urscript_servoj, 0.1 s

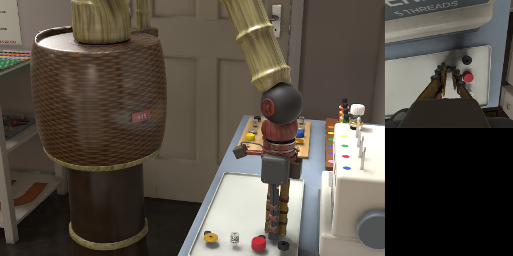R joints 2 52 34 62 0 31 -30, 691 -18 29, 0 0 -100, 48 -88 0, 13. Torso joints 363. Base. Camera 1300 -800 608, -70 63 -34, 67 74 -1
servoj([0.0268, 0.9146, 0.5947, 1.0858, -0.0044, 0.5368, -0.5184])
rq_move(229)
set_torso([0.363])
set_base([0.000, 0.000, 0.0000])

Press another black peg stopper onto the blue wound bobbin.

servoj([-0.0190, 0.8398, 0.6385, 1.1659, -0.0112, 0.4869, -0.4752])
rq_move(255)
set_base([0.000, 0.000, 0.0001])
